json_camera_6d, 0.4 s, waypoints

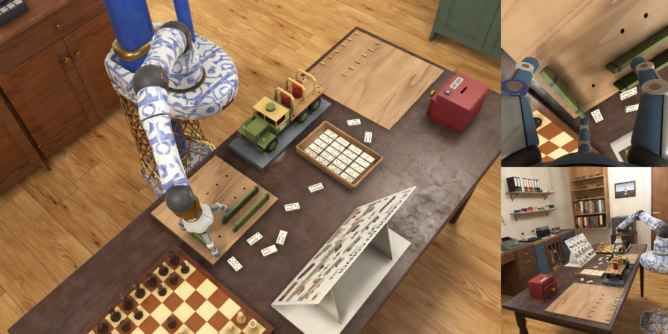R -127 189 1546, 22 42 88, 96 6 -27, 142, tips 0 -80 146, 70 40 146, -70 40 146. Base. Camera 1398, -6 -59 -80
{"arm": {"position": [-0.127, 0.189, 1.546], "rotation": [0.171, -0.904, 0.391, 0.960, 0.063, -0.274], "gripper": 0.142, "thumb": [0.000, -0.080, 0.146], "index": [0.070, 0.040, 0.146], "middle": [-0.070, 0.040, 0.146]}, "base": [0.000, 0.000, 0.000]}

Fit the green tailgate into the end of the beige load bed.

{"arm": {"position": [-0.126, 0.188, 1.546], "rotation": [0.172, -0.903, 0.393, 0.960, 0.063, -0.275], "gripper": 0.126, "thumb": [0.000, -0.068, 0.147], "index": [0.060, 0.034, 0.146], "middle": [-0.060, 0.035, 0.146]}, "base": [0.000, 0.000, 0.000]}
